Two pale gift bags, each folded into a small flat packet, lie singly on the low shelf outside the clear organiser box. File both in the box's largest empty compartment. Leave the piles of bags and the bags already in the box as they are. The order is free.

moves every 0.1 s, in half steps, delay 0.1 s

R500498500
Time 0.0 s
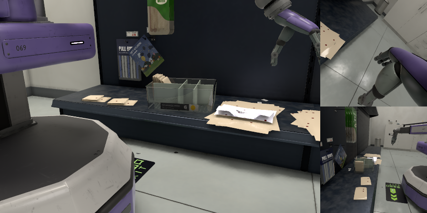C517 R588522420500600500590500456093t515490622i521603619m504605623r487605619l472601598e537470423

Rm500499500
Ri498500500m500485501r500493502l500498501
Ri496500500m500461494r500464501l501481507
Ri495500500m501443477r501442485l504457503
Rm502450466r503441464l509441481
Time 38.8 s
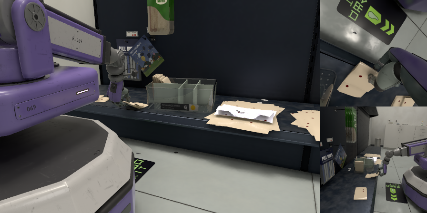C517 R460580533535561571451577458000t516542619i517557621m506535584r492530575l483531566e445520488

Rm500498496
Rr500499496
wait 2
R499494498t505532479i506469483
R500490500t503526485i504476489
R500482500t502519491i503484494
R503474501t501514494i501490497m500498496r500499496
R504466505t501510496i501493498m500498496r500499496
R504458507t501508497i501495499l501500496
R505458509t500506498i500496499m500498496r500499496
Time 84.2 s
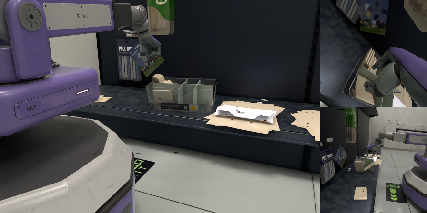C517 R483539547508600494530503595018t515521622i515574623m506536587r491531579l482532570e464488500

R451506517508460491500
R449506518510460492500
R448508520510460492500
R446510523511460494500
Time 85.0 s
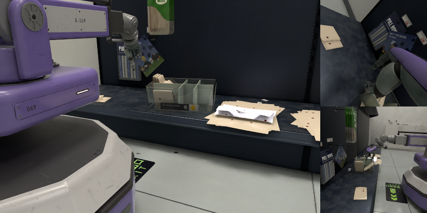C517 R464543556515598513481490598019t515521622i515574623m506536587r491531579l482532570e457494500

R443526532515460507500
R442530535514462510500
R439532538515462512500
R440534540515462514500
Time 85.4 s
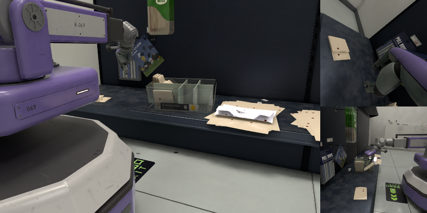C517 R452549564505596526455479587019t515521622i515574623m506536587r491531579l482532570e456503505

R440536542514462516500
R440540542512460517500
R441540544513462519500
R441538544511462520500
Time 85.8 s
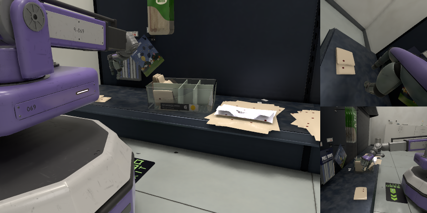C517 R441555571491594533439469573019t515521622i515574623m506536587r491531579l482532570e457511512

R441538544509462520500
R441540544508462518500
R443548543508464518500
R451554536505472515500
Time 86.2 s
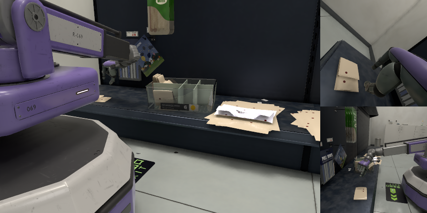C517 R428564581470589534427456552019t515521622i515574623m506536587r491531579l482532570e458525529

R460562526502480512500
R472566516
R482562510501496502500
R491542505
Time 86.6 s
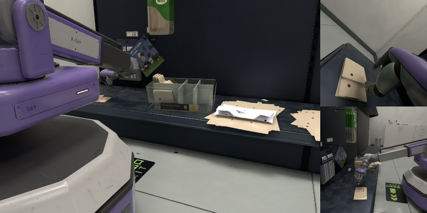C517 R421577585463587532425452544019t515521622i515574623m506536587r491531579l482532570e456538537

R496516501
hold
hold
hold
hold
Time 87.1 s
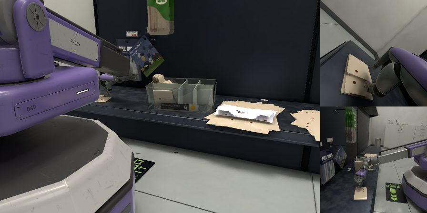C517 R421579585463587532424452544019t515521622i515574623m506536587r491531579l482532570e456540537

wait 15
R499502498
R501506496
R501510496
R501510496
R499512498
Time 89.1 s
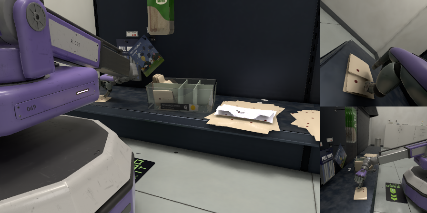C517 R421580585463587532424452544019t515521622i515574623m506536587r491531579l482532570e456541536

R500510500
R500510500
R500510500
R500498500
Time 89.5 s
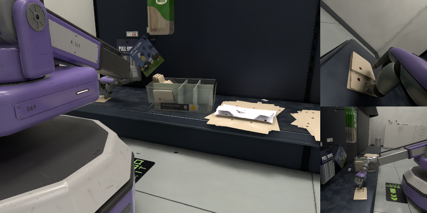C517 R421583584463587532425452544018t515522622i515574623m506536587r491531579l482532570e456543536

R500494500t500497501
Rt500495501
Rt500496501
hold
hold
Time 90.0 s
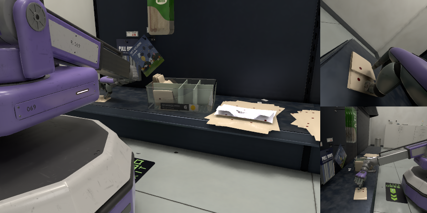C517 R421582584463587532424452544018t515522622i515574623m506536587r491531579l482532570e456543536

hold
hold
Rt500497500
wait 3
R505500496499500498500
R513500494499500496500t501497501
R523500488497502492500
R532500483496504489500
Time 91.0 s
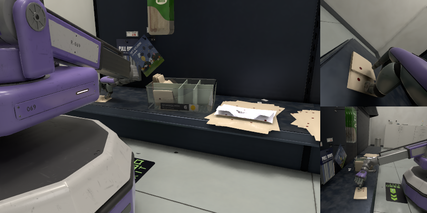C517 R422583584464588531424453545018t515522622i515574623m506536587r491531579l482532570e456543536

R541502477495504485500
R547502476494504483500
R550504474493504481500
R552504474493506481500t500495501
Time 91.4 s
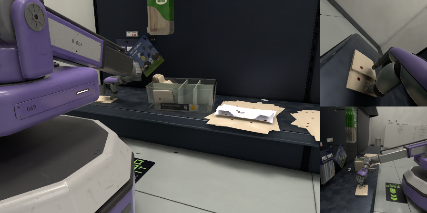C517 R430583579474592529421462548018t515522622i515574623m506536587r491531579l482532570e459539532

R553504471493506479500
R552504472493504479500
R552504472493504481500
R552504474493504481500t500494501
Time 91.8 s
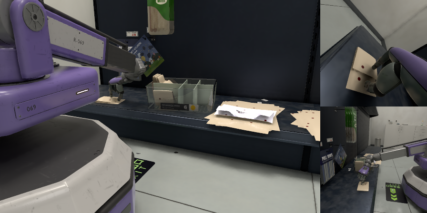C517 R441584574487596525418475552018t515522622i515574623m506536587r491531579l482532570e463535528

R547504476494504483500
R540504480495502485500
R531504485496502489500t500495500
R522502490497502492500t500495500
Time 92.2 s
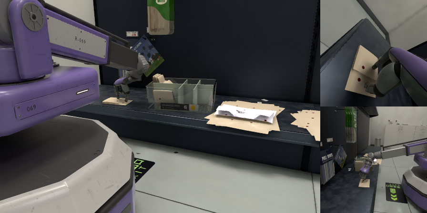C517 R449584569498598522417486555019t515521622i515574623m506536587r491531579l482532570e466532524

R511494494
R501480497497500499500
R487464505496496499500
R472452510493490498500t501503500
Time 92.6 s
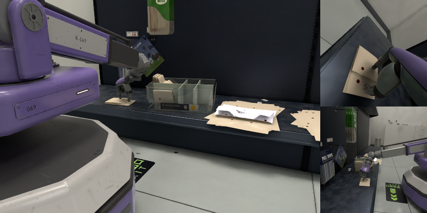C517 R451583568501598520417489555023t515517622i515574623m506536587r491531579l482532570e467530523

R461464509485480499500t500504500
R460482505478474499500t500504500
R459500504473470496500
R463502502475470496500
